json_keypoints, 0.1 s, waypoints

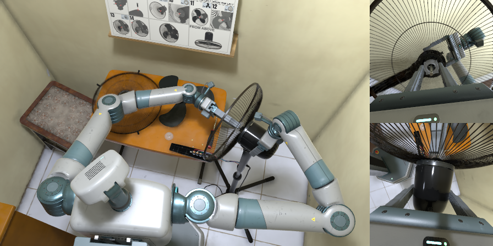R 382 -476 983, 12 15 -98, 82 -57 1, 108. L 448 -380 989, -56 -83 -2, -28 17 95, 49. Base. Camera -163 -246 2259, 43 6 -90, 8 -100 -3
{"right": {"points": [367.4, -493.9, 1100.8, 329.2, -439.7, 982.2, 434.3, -512.1, 983.9]}, "left": {"points": [514.5, -280.3, 990.6, 438.1, -374.2, 1021.4, 457.1, -385.7, 956.0]}, "base": [0.0, 0.0, 0.000]}

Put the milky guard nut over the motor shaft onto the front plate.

{"right": {"points": [366.0, -493.1, 1100.6, 333.2, -442.0, 981.5, 429.8, -509.2, 984.2]}, "left": {"points": [511.5, -283.6, 990.3, 435.6, -377.7, 1019.3, 453.6, -388.6, 957.4]}, "base": [0.1, -0.5, -0.001]}
